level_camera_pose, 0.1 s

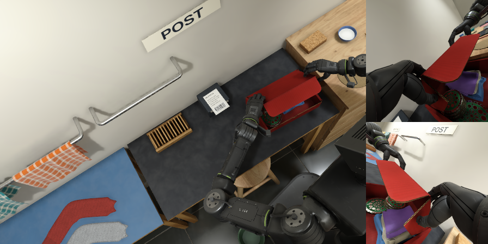R 295 1326 663, -54 84 -4, -79 -50 36, 42, tips 12 12 104, 17 67 106, 4 67 105, -10 68 102, -23 69 92. L 81 1325 551, 28 85 45, -16 50 -85, 43, tips 12 -12 105, 18 -67 105, 3 -67 105, -10 -68 102, -23 -69 92. Base. Camera 1502, -18 92 35, 98 19 0
R574832416446584496421450536042t500500500i500500500m500500500r500500500l500500500 L520831388528585545484550415043t500500500i500500500m500500500r500500500l500500500 B500500500

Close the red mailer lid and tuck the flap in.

R574833415445583498422449535042t503500501r500501500 L521832387526584547484551416041t502499500i500501500m499500500l500499500
